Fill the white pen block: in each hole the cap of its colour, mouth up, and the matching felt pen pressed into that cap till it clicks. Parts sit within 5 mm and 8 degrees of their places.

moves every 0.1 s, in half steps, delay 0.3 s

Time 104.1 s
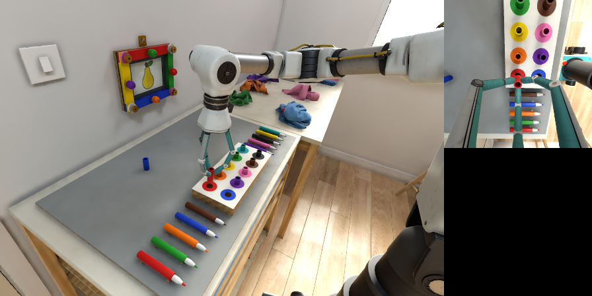C534 R501606378501600499553499415013t500487699i511507699m489507698e572538432

hold
hold
R499508497
R499520494501500498500
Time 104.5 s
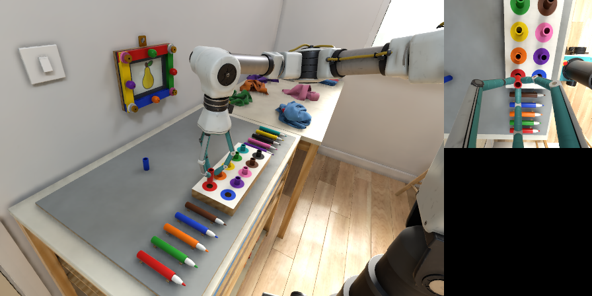C534 R501606378501600500553500415013t500487699i511507699m489507698e572538432

R500530496
R500534496
R500536496
R499536497i484492493m515490494
R499530497
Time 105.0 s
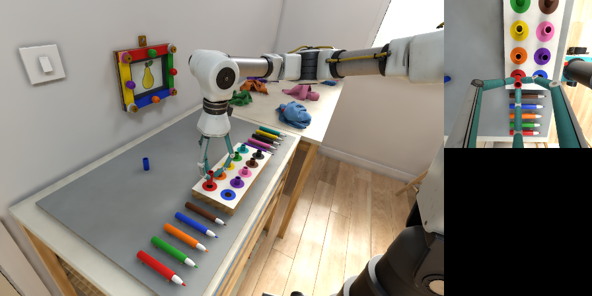C534 R501609378501600500553500415013t500487699i511507699m489507698e571540431

R501522498
hold
hold
hold
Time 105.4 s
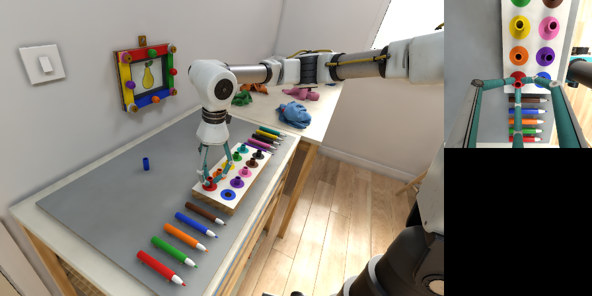C534 R501615378501600500553500415013t500487699i510507698m488506699e572542430

Rt500509497i489493495m512494495
R499496497t500503499i496498499m504498499
Rt500499500i501500500m499500500
R499494497i501501500m499500500
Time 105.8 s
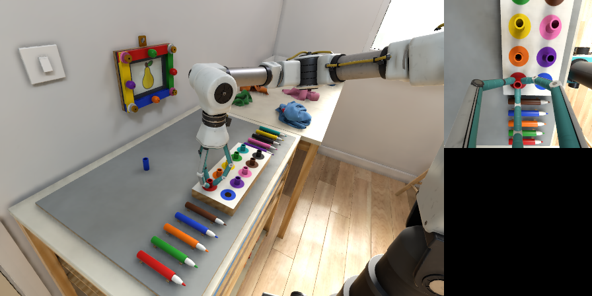C534 R501616378501600500553500415013t500487699i510507698m488506699e572542430

R501492498t500498500i501501500m499501500
R500488500t500498500i502501500m498501500
R492476509t500494500i505503500m495503500
R477464521502500501500t500491500i509504500m492505500
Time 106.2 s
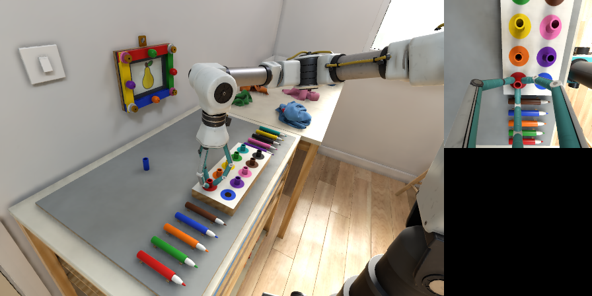C534 R501616378501600500553500415017t500485699i512508699m486507699e572542430

R447458537501500503500t500492500i508504500m493505500
R418460549t500495501i506502501
R393470555501500506500
R380480556501500506500
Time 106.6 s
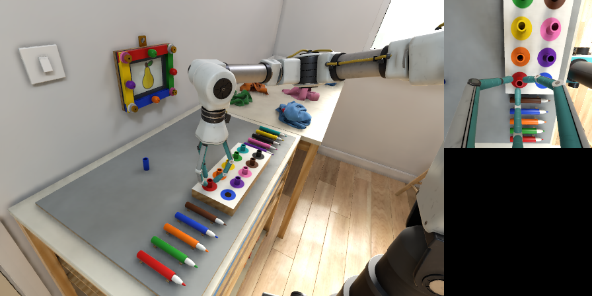C534 R499612380501600501553500415032t500477699i519512699m480511699e571540430

R375492553502502508500
R372500551503502509500
R371508548502502511500
R372512546504502512500
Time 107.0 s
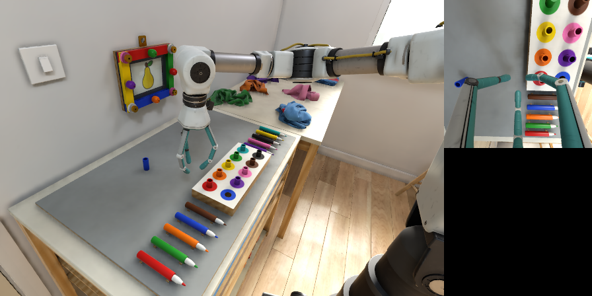C534 R482608389499600501553501415039t500474700i523513700m478513699e562536426

R382516543504502512500
R394516539506502513500
R419516529506502513500
R444514521
